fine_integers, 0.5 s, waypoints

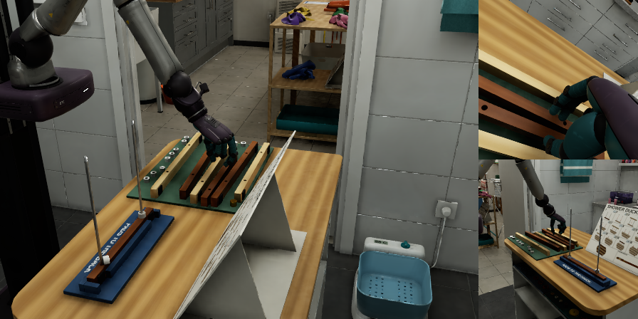R 605 21 81, -1 5 -100, 99 -12 -2, 28, tips 15 25 124, 24 68 125, 6 68 125, -10 40 66, -21 39 60. Base. Camera 1011 -1160 689, -26 86 -44, 96 28 0
60517,2141,8098,-23110,-20557,-369,2776,1496,2545,12391,2392,6813,12527,599,6829,12523,-1022,4007,6571,-2138,3899,5958,0,0,0

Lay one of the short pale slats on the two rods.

67830,9482,6602,-22094,-22166,226,2786,1512,2510,12404,2390,6839,12544,601,6822,12525,-1037,4058,6484,-2141,3930,5933,-3,13,0
